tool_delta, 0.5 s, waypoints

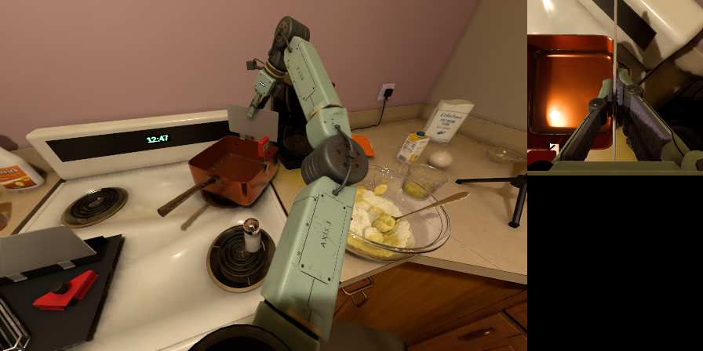R -39 219 638, -45 86 22, 45 1 89, 2. Base. Camera 1358, 0 62 78, 100 0 0

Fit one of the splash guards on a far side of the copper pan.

R489502519500500500498
